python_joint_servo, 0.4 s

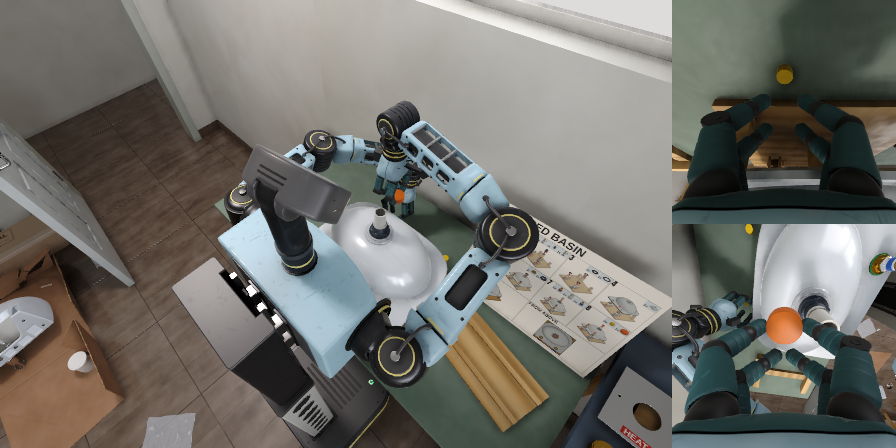R joints 111 7 -81 89 -70 101 73, 384 53 345, 1 0 -100, -98 -20 -1, 32, tips 18 -24 131, 19 25 131, -19 9 127, -19 -10 127. L joints 85 17 -107 59 -72 87 -51, 505 123 68, -33 1 -94, -1 -100 0, 26, tips 19 21 131, 19 -21 131, -19 -21 131, -19 21 131. Torso joints 670. Base. Camera -82 -301 1013, 36 47 -81, 73 -68 -7
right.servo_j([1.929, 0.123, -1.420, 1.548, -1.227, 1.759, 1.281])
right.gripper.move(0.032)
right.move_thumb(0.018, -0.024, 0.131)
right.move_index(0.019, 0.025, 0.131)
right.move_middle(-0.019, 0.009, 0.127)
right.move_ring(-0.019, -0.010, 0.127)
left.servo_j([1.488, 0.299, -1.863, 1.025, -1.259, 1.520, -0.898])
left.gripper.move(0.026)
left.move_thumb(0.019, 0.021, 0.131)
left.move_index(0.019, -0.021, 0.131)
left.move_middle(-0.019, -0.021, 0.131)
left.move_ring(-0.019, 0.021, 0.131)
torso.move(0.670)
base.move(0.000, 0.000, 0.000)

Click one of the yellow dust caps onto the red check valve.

right.servo_j([1.972, 0.078, -1.393, 1.653, -1.150, 1.731, 1.441])
right.gripper.move(0.017)
right.move_thumb(0.018, -0.012, 0.128)
right.move_index(0.019, 0.005, 0.125)
right.move_middle(-0.019, 0.006, 0.126)
right.move_ring(-0.019, -0.006, 0.126)
left.servo_j([1.474, 0.293, -1.867, 1.012, -1.266, 1.503, -0.904])
left.gripper.move(0.027)
left.move_thumb(0.019, 0.022, 0.131)
left.move_ring(-0.019, 0.022, 0.131)
